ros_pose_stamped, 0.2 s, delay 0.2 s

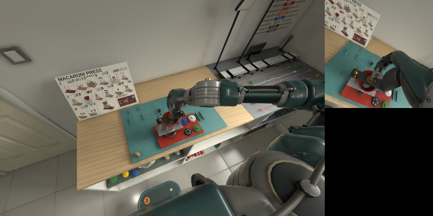R 402 -185 294, 0 21 -98, 100 -1 0, 17, tips 14 31 124, 23 62 125, 6 62 125, -10 43 56, -22 41 51. Base. Camera 119 -31 764, 53 -20 -82, -36 -93 0
pose: {position: {x: 0.4024, y: -0.1846, z: 0.2940}, orientation: {x: -0.705, y: -0.701, z: -0.073, w: 0.074}}
gripper: {position: 0.0167}
thumb: {thumb_x: 0.0143, thumb_y: 0.0305, thumb_z: 0.1240}
index: {index_x: 0.0232, index_y: 0.0619, index_z: 0.1252}
middle: {middle_x: 0.0060, middle_y: 0.0624, middle_z: 0.1253}
ring: {ring_x: -0.0096, ring_y: 0.0428, ring_z: 0.0560}
little: {little_x: -0.0217, little_y: 0.0414, little_z: 0.0512}
base: {forward: 0.0000, left: 0.0000, turn_left: 0.000}

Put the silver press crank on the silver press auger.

pose: {position: {x: 0.4023, y: -0.1834, z: 0.2905}, orientation: {x: -0.700, y: -0.706, z: -0.074, w: 0.071}}
gripper: {position: 0.0015}
thumb: {thumb_x: 0.0157, thumb_y: 0.0485, thumb_z: 0.1182}
index: {index_x: 0.0218, index_y: 0.0527, index_z: 0.1222}
middle: {middle_x: 0.0056, middle_y: 0.0539, middle_z: 0.1212}
ring: {ring_x: -0.0097, ring_y: 0.0430, ring_z: 0.0558}
little: {little_x: -0.0214, little_y: 0.0414, little_z: 0.0512}
